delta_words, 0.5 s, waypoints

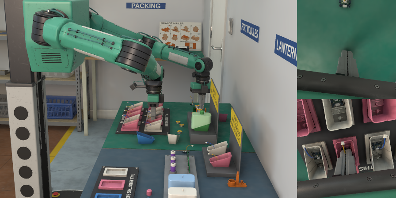R 25 550 1645, -1 100 1, 5 -1 100, 0. L 269 560 1889, 0 100 0, 99 0 15, 0. Base. Camera 1382, 0 27 96, 100 -1 0

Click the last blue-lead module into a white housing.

R up 2 tipaway 0 close 1 L right 1 close 1 B500500500
